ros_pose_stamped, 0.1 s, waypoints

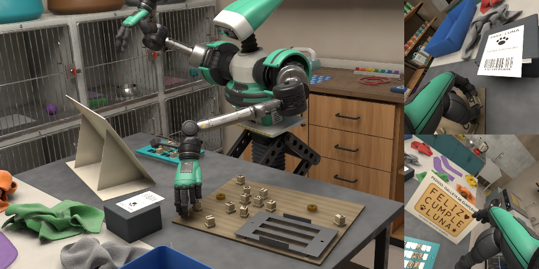R 480 -131 424, 0 0 -100, 100 0 0, 96, tips 15 -12 123, 21 106 124, 4 106 125, -13 107 122, -28 104 102. L 646 411 35, 0 -1 -100, -64 -76 0, 21, tips 15 -28 124, 24 -64 126, 7 -64 126, -10 -40 66, -21 -39 59. Base. Camera 1272 1498 667, -52 -80 -32, -83 56 -6
right_pose: {position: {x: 0.4796, y: -0.1309, z: 0.4244}, orientation: {x: -0.707, y: -0.707, z: 0.001, w: 0.000}}
right_gripper: {position: 0.0960}
right_thumb: {thumb_x: 0.0149, thumb_y: -0.0120, thumb_z: 0.1231}
right_index: {index_x: 0.0211, index_y: 0.1056, index_z: 0.1242}
right_middle: {middle_x: 0.0039, middle_y: 0.1063, middle_z: 0.1253}
right_ring: {ring_x: -0.0125, ring_y: 0.1067, ring_z: 0.1216}
right_little: {little_x: -0.0281, little_y: 0.1044, little_z: 0.1022}
left_pose: {position: {x: 0.6462, y: 0.4113, z: 0.0347}, orientation: {x: 0.939, y: -0.343, z: 0.001, w: 0.003}}
left_gripper: {position: 0.0209}
left_thumb: {thumb_x: 0.0152, thumb_y: -0.0284, thumb_z: 0.1243}
left_index: {index_x: 0.0240, index_y: -0.0644, index_z: 0.1257}
left_middle: {middle_x: 0.0067, middle_y: -0.0641, middle_z: 0.1256}
left_ring: {ring_x: -0.0099, ring_y: -0.0404, ring_z: 0.0659}
left_little: {little_x: -0.0209, little_y: -0.0389, little_z: 0.0594}
base: {forward: 0.0000, left: 0.0000, turn_left: 0.000}

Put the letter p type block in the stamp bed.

right_pose: {position: {x: 0.4784, y: -0.1309, z: 0.4249}, orientation: {x: -0.707, y: -0.707, z: 0.000, w: 0.000}}
left_pose: {position: {x: 0.6460, y: 0.4115, z: 0.0361}, orientation: {x: 0.937, y: -0.348, z: 0.001, w: 0.003}}
left_gripper: {position: 0.0031}
left_thumb: {thumb_x: 0.0152, thumb_y: -0.0322, thumb_z: 0.1235}
left_index: {index_x: 0.0239, index_y: -0.0610, index_z: 0.1256}
left_middle: {middle_x: 0.0067, middle_y: -0.0605, middle_z: 0.1256}
left_ring: {ring_x: -0.0099, ring_y: -0.0402, ring_z: 0.0648}
left_little: {little_x: -0.0213, little_y: -0.0389, little_z: 0.0597}
base: {forward: 0.0001, left: 0.0000, turn_left: -0.001}
